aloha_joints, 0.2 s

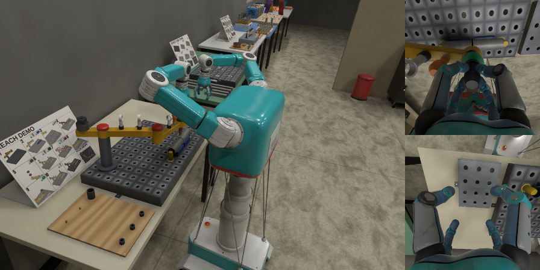R joints 84 83 -65 119 105 -92 -1, 395 -315 179, 0 1 -100, 54 84 1, 80, tips 0 -47 123, 47 0 123, 0 47 123, -47 0 123. L joints 115 37 -79 103 -63 85 47, 359 24 227, -2 0 -100, 75 -66 -1, 22, tips 0 16 123, 17 0 123, 0 -19 123, -18 0 123. Torso joints 380. Base. Camera -277 1207 868, 34 -79 -50, -90 -43 7
[2.010, 0.653, -1.377, 1.797, -1.101, 1.492, 0.828, 0.17, 0.000, 0.016, 0.123, 0.017, 0.000, 0.123, 0.000, -0.019, 0.123, -0.018, 0.000, 0.123, 1.469, 1.442, -1.137, 2.076, 1.834, -1.607, -0.020, 0.64, 0.000, -0.047, 0.123, 0.047, 0.000, 0.123, 0.000, 0.047, 0.123, -0.047, 0.000, 0.123, 0.380, 0.000, 0.000, 0.000]

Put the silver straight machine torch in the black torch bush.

[2.000, 0.654, -1.384, 1.814, -1.113, 1.477, 0.837, 0.05, -0.001, -0.001, 0.114, -0.008, -0.003, 0.109, -0.003, 0.007, 0.108, 0.004, -0.003, 0.111, 1.469, 1.442, -1.137, 2.077, 1.834, -1.606, -0.020, 0.64, 0.000, -0.047, 0.123, 0.047, 0.000, 0.123, 0.000, 0.047, 0.123, -0.047, 0.000, 0.123, 0.380, 0.000, 0.000, 0.000]
